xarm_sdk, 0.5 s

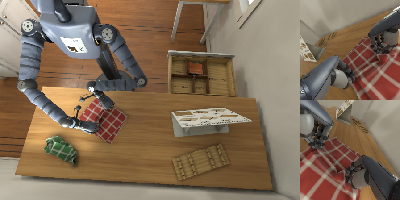R 566 100 171, -17 9 -98, 35 94 3, 6, tips 15 37 124, 22 57 126, 4 59 125, -13 58 123, -30 60 111. L 443 176 200, 4 -2 -100, -70 -72 -2, 0, tips 15 -36 124, 22 -48 125, 4 -47 125, -13 -47 122, -28 -49 109. Base. Camera 681 488 1202, -30 0 -95, -5 100 1
right.set_servo_cartesian([565.9, 99.6, 170.6, 178.5, -10.8, 159.8])
right.set_gripper_position(52)
right.move_thumb(15.1, 37.2, 123.7)
right.move_index(22.1, 57.0, 126.3)
right.move_middle(3.9, 59.0, 125.5)
right.move_ring(-13.3, 57.7, 122.6)
right.move_little(-29.9, 59.6, 111.0)
left.set_servo_cartesian([443.0, 175.5, 200.4, -178.9, -2.5, -44.1])
left.set_gripper_position(0)
left.move_thumb(15.3, -35.8, 124.2)
left.move_index(21.9, -47.9, 124.9)
left.move_middle(4.5, -47.4, 124.9)
left.move_ring(-12.6, -46.8, 121.6)
left.move_little(-27.8, -49.0, 109.3)
base.move(0.0, 0.0, 0.0)

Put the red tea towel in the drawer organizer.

right.set_servo_cartesian([565.9, 99.6, 170.5, 178.5, -10.8, 159.7])
right.set_gripper_position(389)
right.move_thumb(15.2, 17.5, 124.3)
right.move_index(21.1, 76.0, 125.3)
right.move_middle(4.4, 76.7, 125.8)
right.move_ring(-12.3, 77.7, 121.6)
right.move_little(-27.4, 79.0, 109.1)
left.set_gripper_position(5)
left.move_thumb(16.1, -51.8, 118.3)
left.move_index(20.1, -38.4, 121.7)
left.move_middle(4.2, -44.4, 123.2)
left.move_ring(-12.6, -47.0, 121.7)
left.move_little(-27.7, -49.5, 109.2)
